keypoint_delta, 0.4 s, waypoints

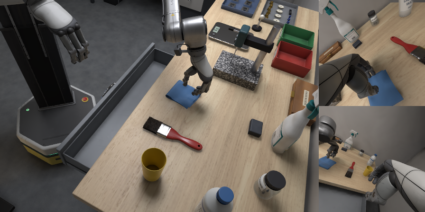R -197 439 534, 16 98 -7, 73 -17 -66, 32, tips 15 27 134, 25 75 135, 6 75 135, -11 75 131. L 180 649 627, -26 96 11, -81 -28 52, 31, tips 15 -27 134, 25 -74 135, 6 -75 135, -11 -75 131. Camera 1618, 7 78 63, 100 -9 0

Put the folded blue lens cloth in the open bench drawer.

R500500500t500500500m500500500r500500500 L424490560537520473541499471t500500500i500499500r500500500
